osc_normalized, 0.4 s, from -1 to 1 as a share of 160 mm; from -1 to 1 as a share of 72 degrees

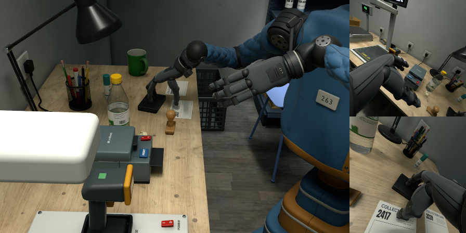R 309 -551 34, 1 -1 -100, 49 -87 1, 77, tips 17 1 123, 28 93 125, 6 95 124, -17 93 121. L 431 -188 282, 6 -82 -58, -100 -7 1, 94, tips 17 9 123, 29 -101 125, 6 -102 125, -17 -101 121. Camera 1076 268 673, -60 -60 -53, -72 70 2

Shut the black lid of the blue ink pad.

[0.002, -0.002, 0.074, 0.000, 0.000, 0.000, -0.96, -0.002, -0.077, -0.005, 0.009, 0.069, 0.000, 0.000, 0.071, 0.005, -0.006, 0.075, 0.000, 0.000, 0.000, 0.000, 0.000, 0.000, 0.000, -0.96, 0.000, 0.000, 0.000, 0.000, 0.000, 0.000, 0.000, 0.000, 0.000, 0.000, 0.000, 0.000]
